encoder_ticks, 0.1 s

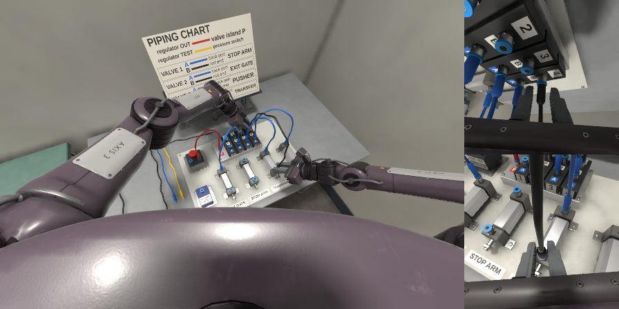R joints 69 73 -124 112 0 -1 -124, 405 -196 911, 41 57 -71, 82 -58 0, 16. L joints 72 -7 -121 23 -30 48 52, 611 -82 920, -7 -63 -77, 100 -10 -1, 24. Torso joints 872. Base. Head 0 62. Camera 122 -2 1564, 47 0 -88, 0 -100 0
2835,2878,635,3322,2051,2037,636,16,2867,1973,673,2314,1711,2589,2638,24,872,0,0,2048,2049,2753

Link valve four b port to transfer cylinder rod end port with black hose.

2837,2879,635,3324,2047,2035,637,24,2866,1972,672,2312,1712,2590,2638,24,872,0,0,2048,2048,2753
